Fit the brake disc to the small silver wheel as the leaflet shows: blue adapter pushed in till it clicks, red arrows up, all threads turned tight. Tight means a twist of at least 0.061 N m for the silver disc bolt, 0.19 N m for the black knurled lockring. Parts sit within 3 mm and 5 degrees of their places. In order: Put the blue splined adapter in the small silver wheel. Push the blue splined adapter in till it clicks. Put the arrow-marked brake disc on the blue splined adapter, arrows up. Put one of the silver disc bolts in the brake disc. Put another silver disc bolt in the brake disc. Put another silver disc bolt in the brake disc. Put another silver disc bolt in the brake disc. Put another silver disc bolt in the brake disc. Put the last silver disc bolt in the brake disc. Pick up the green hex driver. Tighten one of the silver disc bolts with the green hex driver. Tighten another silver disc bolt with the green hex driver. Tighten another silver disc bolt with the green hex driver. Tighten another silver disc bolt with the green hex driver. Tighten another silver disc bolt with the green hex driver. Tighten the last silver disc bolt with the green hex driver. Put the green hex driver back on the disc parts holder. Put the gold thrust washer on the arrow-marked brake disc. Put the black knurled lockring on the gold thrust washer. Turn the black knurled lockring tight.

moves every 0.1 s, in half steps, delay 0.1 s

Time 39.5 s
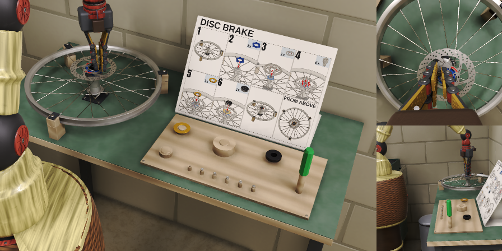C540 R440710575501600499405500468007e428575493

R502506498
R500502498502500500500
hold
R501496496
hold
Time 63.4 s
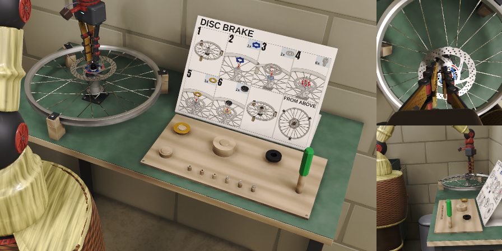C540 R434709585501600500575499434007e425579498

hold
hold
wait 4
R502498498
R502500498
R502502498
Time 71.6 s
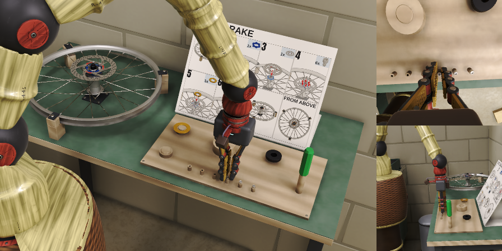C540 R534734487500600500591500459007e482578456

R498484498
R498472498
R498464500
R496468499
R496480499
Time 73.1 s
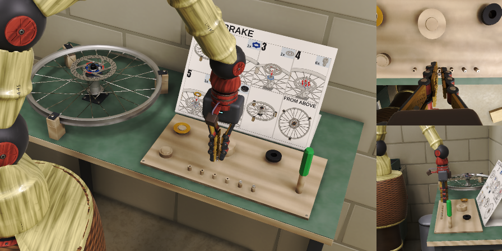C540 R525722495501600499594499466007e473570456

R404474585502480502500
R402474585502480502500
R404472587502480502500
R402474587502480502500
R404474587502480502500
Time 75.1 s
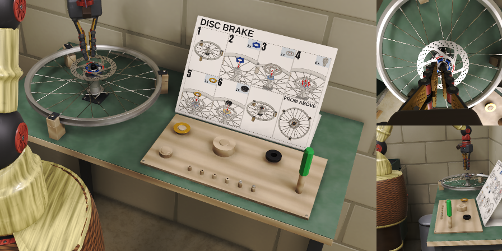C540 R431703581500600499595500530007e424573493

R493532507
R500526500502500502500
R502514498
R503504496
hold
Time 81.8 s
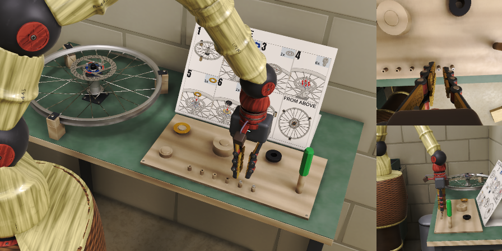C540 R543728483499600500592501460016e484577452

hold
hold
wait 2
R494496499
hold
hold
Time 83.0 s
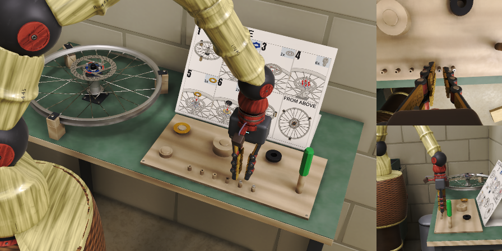C540 R543730483500600500592500460016e485578453

R496518497
R496514497
R498506500
hold
hold
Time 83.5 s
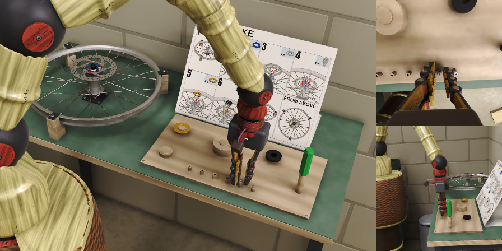C540 R542734483500600500592500460016e486581453

R498496498500500500484
hold
hold
hold
hold
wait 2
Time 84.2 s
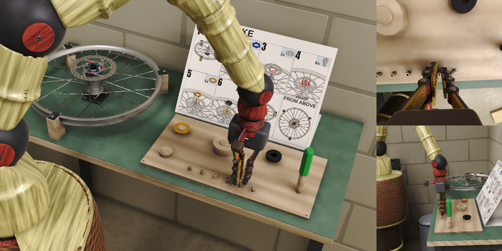C540 R543734483500600500592500460008e486581453

hold
hold
hold
R498484498
R498472498
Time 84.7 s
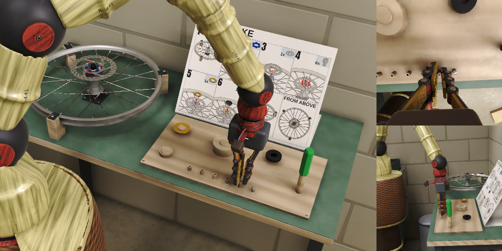C540 R542734483500600500592500460007e486581453

R498464498
R496468497
R496480499
R498490500
hold
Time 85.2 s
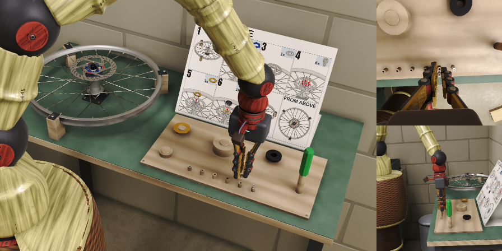C540 R542728483500600500592500460007e483577452

hold
hold
R491482502500498500500
R481468513500492500500
R455464534500480498500
R428474555500468500500
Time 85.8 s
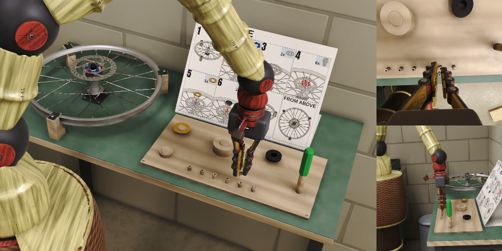C540 R541725484500600500592500462007e481575452

R406478573500460500500
R400476582502456502500
R396474584502454502500
R396474582502454502500
R394476581502454502500
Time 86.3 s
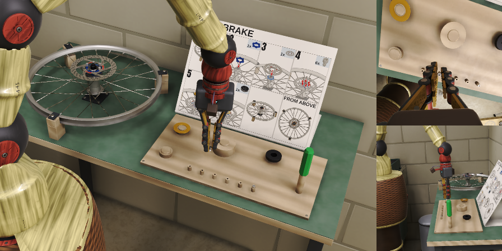C540 R519719502501600500600499495007e468568459

R394476581502454502500
R394476583502452502500
R394474583502452502500
R394474583502454502500
R396474584502454502500
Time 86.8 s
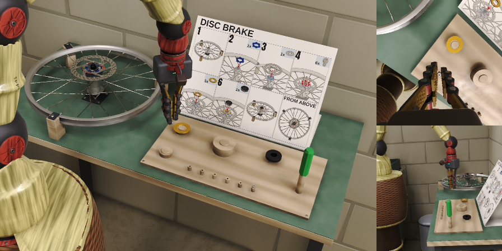C540 R490713526500600500592500539007e450564469

R396474584502452502500
R396476584502452502500
R394476583500454502500
R394474583500454502500
R396472586502452500500
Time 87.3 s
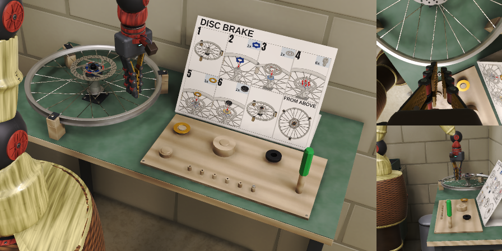C540 R467708545500600499572500570007e439564475

R396476584502452502500
R396476584502454502500
R400478582502456502500
R410486574502460502500
R425496561502466502500
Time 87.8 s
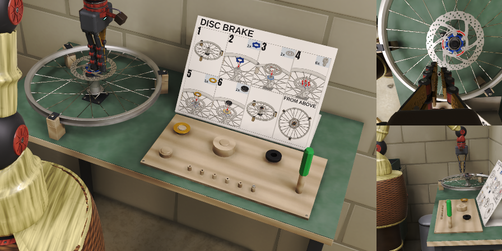C540 R440703566501600499538500592007e427567484

R450512539502476502500
R473524521502486502500
R493532507
R500530502502498500500
R502516500
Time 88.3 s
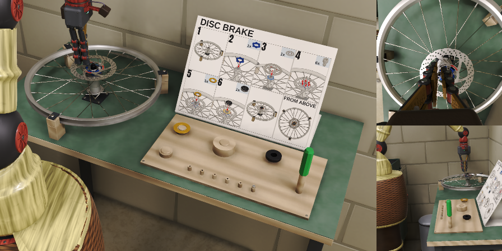C540 R428707576500600499520501598007e422573492

hold
hold
hold
hold
R505498497
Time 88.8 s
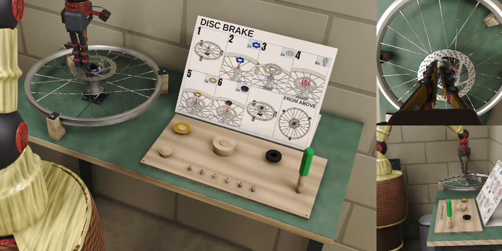C540 R428709576500600500520500598007e422574493

hold
R505498497
hold
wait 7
R503500496
R503504496
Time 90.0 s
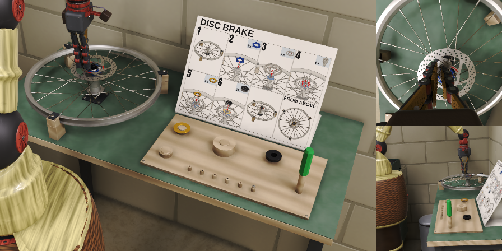C540 R429710576500600500520500598007e422574493

R503506496
R500504498
R500502498
hold
hold
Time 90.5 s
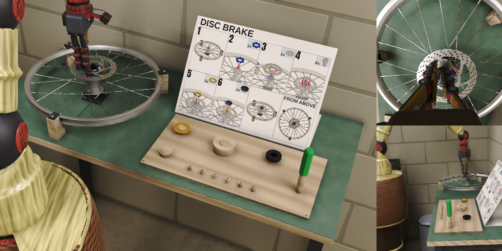C540 R429711576500600500520500598007e423575494

R502496498500500500510
R502496498500500500505
hold
hold
hold
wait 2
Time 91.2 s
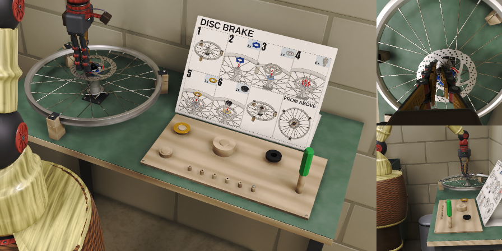C540 R429711576500600500520500598011e423575494

hold
R503480496
R508464491500502500504
R529452475500512500500
R556460452500524500500
R585478431500534502500
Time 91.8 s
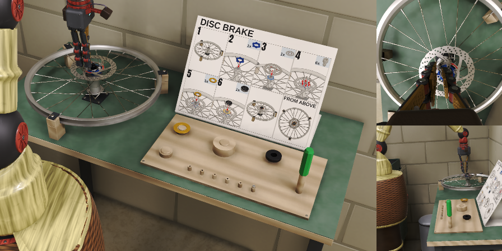C540 R431706574500600500523500597012e423572490

R599500420500540502500
R606516417500544500500
R604518418500544498500
R604518416498544500500
R604516416498542500500
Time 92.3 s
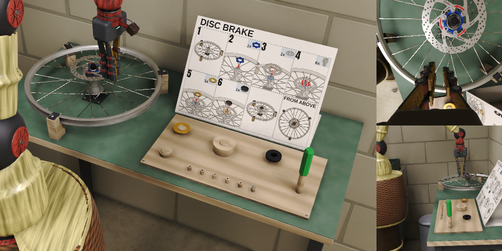C540 R457707554499600501558500582016e437565478

R604516414498542498500
R602518414498544498500
R604518416498544498500
R604518416498544498500
R604518416498544498500
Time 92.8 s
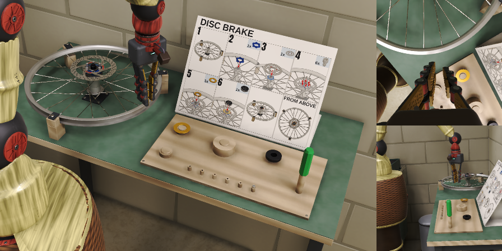C540 R481711535499600501582500557016e447564471

R602518416498544498500
R602516416498544498500
R602516416498544498500
R604516416498542498500
R604518416498542498500
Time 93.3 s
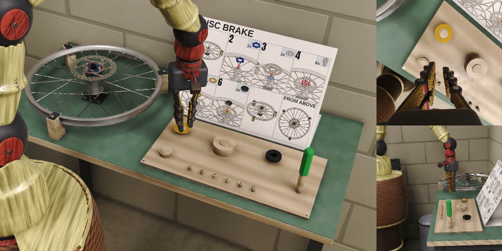C540 R507716514499600500598501522016e461567463

R604518416498544498500
R602516416498544498500
R602516416498544498500
R601516420498542498500
R592516426498538498500
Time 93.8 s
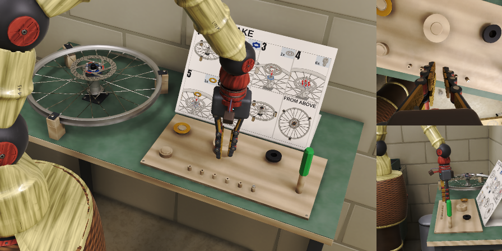C540 R534721493499600500599501484016e476572455

R578516436498534498500
R551518457499522496500
R527520479499512496500
R507514493
hold
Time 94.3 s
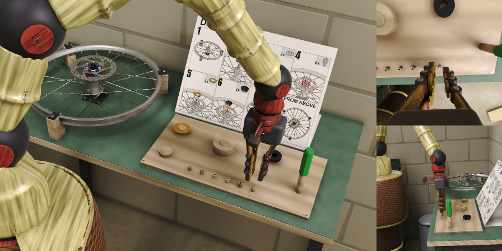C540 R551727479500600500592501460016e487578450

R498498500500500500500
hold
Re509498504
hold
hold
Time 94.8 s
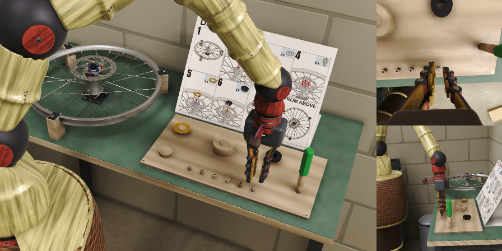C540 R551728479500600500591500460016e488579450

hold
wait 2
R496494499
R494494499
hold
hold
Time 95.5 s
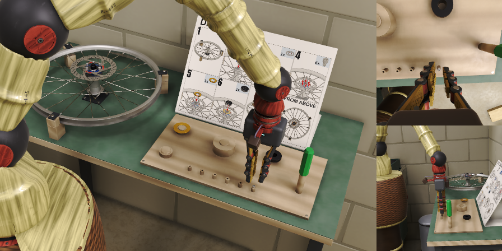C540 R551727480500600500591500460016e488579450

hold
R498506498
R498514498
R498520500
R500518500
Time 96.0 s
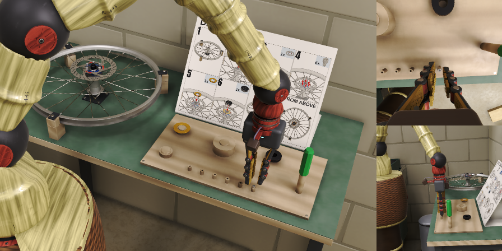C540 R551730480500600500591500460016e489580450

R498518500
R496514497
R498508498
R498500498
hold
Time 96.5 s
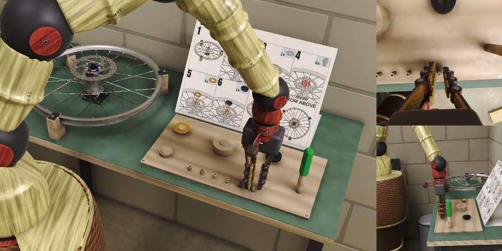C540 R551734480500600500591500460016e490583451

R498496500500500500484
R498496500
hold
hold
hold
hold
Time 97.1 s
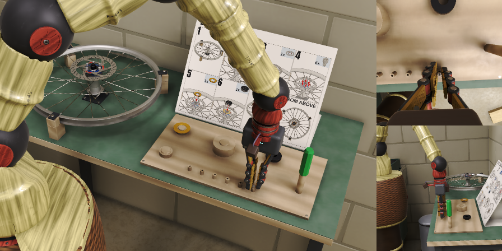C540 R551734480500600500591500460008e490583451

hold
hold
hold
hold
R498482498
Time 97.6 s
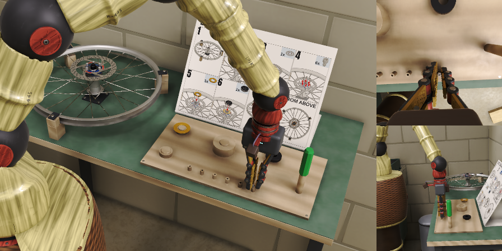C540 R551734480500600500591500460007e490583451

R498470498
R498464498
R496470497
R498480500
hold
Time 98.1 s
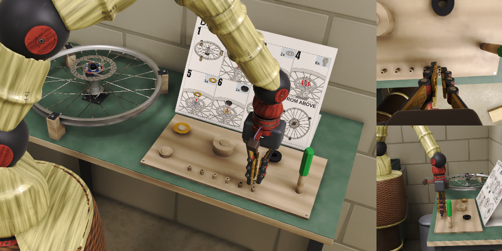C540 R551728480500600500591500460007e488579450

hold
hold
hold
R491480502500494498500
R479468512500486498500
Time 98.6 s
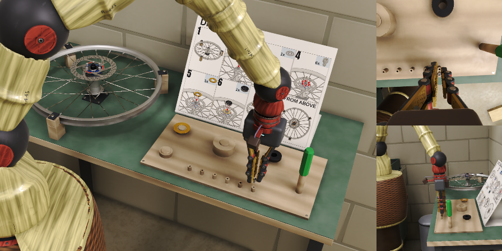C540 R551728480500600500592500460007e488579450

R452466536500470500500
R424474554500452502500
R406478573500436500500
R399476580502430500500
R394476581502426502500
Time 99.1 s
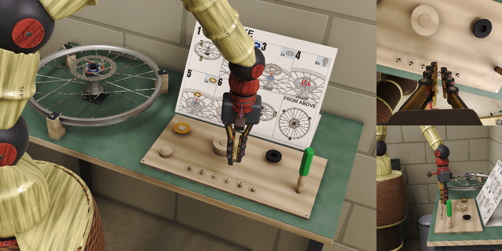C540 R535721492501600500600499497007e478572454

R393476581502426502500
R392476583500426502500
R392474583500426502500
R392474583502426502500
R394476583502426502500
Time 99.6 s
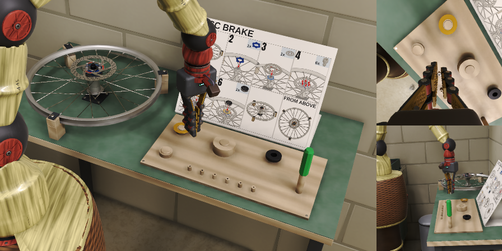C540 R508715513501600499581500558007e462566463

R394476583502426502500
R394476583502426502500
R394474583502426502500
R394474583502426502500
R394474585502426502500
